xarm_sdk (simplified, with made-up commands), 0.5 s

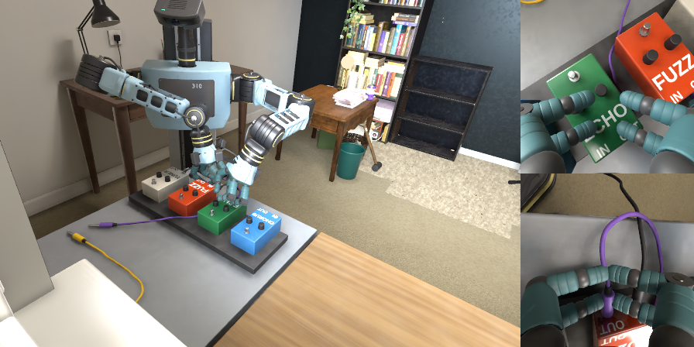R 458 87 768, 20 19 -96, 62 73 28, 0, tips 19 -5 107, 19 7 107, -19 12 108, -19 -11 108. L 599 108 812, 12 -52 -85, -98 -22 -1, 23, tips 19 20 109, 19 -20 109, -19 -19 107, -19 18 107. Base. Camera 1324 83 1324, -85 15 -50, 13 99 6
right.set_servo_cartesian([457.9, 86.7, 767.7, 164.0, 1.9, 139.3])
right.set_gripper_position(0)
right.move_thumb(18.6, -4.8, 106.9)
right.move_index(18.6, 6.6, 107.5)
right.move_middle(-18.6, 11.8, 108.0)
right.move_ring(-18.6, -10.6, 107.7)
left.set_servo_cartesian([599.5, 108.4, 812.3, -179.5, -32.1, -77.8])
left.set_gripper_position(177)
left.move_thumb(18.6, 19.8, 109.3)
left.move_index(18.6, -19.6, 109.1)
left.move_middle(-18.6, -19.1, 107.1)
left.move_ring(-18.6, 18.4, 107.0)
base.move(0.0, 0.0, 0.0)

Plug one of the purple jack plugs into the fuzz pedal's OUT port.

right.set_servo_cartesian([465.2, 80.0, 766.4, 164.2, 1.8, 139.2])
right.move_thumb(18.6, 6.4, 96.9)
right.move_index(18.6, -10.8, 89.4)
right.move_middle(-18.6, -7.7, 89.7)
right.move_ring(-18.6, 8.3, 89.7)
left.set_servo_cartesian([600.2, 109.6, 803.4, -180.1, -32.2, -77.5])
left.set_gripper_position(176)
left.move_thumb(18.6, 20.0, 109.4)
left.move_index(18.6, -19.5, 109.1)
left.move_middle(-18.6, -20.2, 111.2)
left.move_ring(-18.6, 21.7, 111.7)
base.move(-0.1, 0.1, 0.0)
